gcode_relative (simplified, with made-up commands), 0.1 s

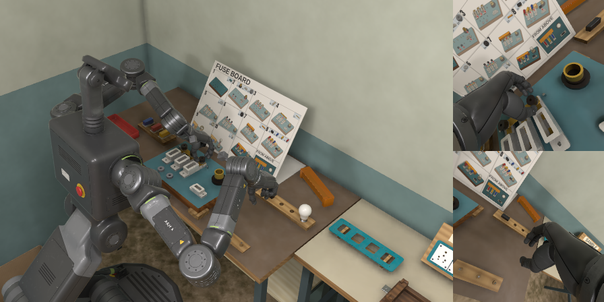R 359 -416 171, 0 0 -100, 100 -1 0, 31, tips 15 24 124, 23 69 125, 6 70 125, -10 40 66, -22 39 60. L 430 -41 79, -1 -1 -100, -99 15 1, 30, tips 15 -24 125, 24 -70 125, 6 -70 125, -10 -40 66, -21 -39 59. Base. Camera -507 -1193 1272, 53 58 -62, 74 -67 1

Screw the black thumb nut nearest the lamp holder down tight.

T1 G91 G1 X0.0 Y0.0 Z0.0 A0.0 B0.0 C0.0 S31.0
T2 G91 G1 X0.1 Y-0.7 Z-2.1 A-0.1 B0.3 C12.2 S30.9
